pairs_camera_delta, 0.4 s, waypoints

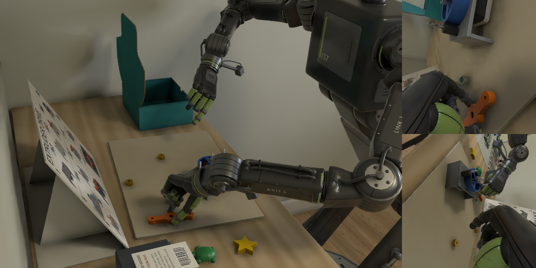R -26 -61 1391, -57 77 29, 21 47 -85, 57, tips 15 -2 124, 15 96 126, 6 43 74, -10 40 66, -21 39 59. L -67 192 1118, -53 80 28, 26 47 -85, 15, tips 15 -27 124, 16 -69 125, 6 -43 70, -10 -40 62, -21 -40 56. Base. Camera 1529, 5 -88 -48

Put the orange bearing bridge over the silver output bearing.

R: position x=+0 y=+0 z=+0 grip=-1 thumb thumb_x=+0 thumb_y=+0 thumb_z=+0 middle middle_x=+0 middle_y=+0 middle_z=+0 ring ring_x=+0 ring_y=+0 ring_z=+0 little little_x=+1 little_y=+0 little_z=+0 | L: position x=+8 y=-37 z=-8 rotation rx=+0.1 ry=-3.2 rz=-1.8 grip=-14 thumb thumb_x=+2 thumb_y=-20 thumb_z=-6 index index_x=+2 index_y=+19 index_z=-5 middle middle_x=+0 middle_y=+0 middle_z=-4 ring ring_x=+0 ring_y=+0 ring_z=-4 little little_x=+0 little_y=+0 little_z=-2
